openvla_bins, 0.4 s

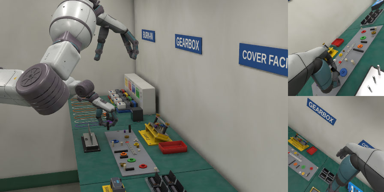R -112 -159 1408, 2 97 22, 94 -10 32, 119, tips 21 -14 152, 30 130 154, 6 130 155. L -195 171 2002, 12 97 20, -97 7 23, 1, tips 24 -42 133, 27 -70 136, 9 -56 79. Base. Camera 691, -2 -98 -22

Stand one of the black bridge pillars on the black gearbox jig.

128 128 128 128 128 128 255 128 128 128 128 128 128 128 128 128 89 128 69 127 137 129 1 128 128 128 128 128 128 128 128 128 128 128 128
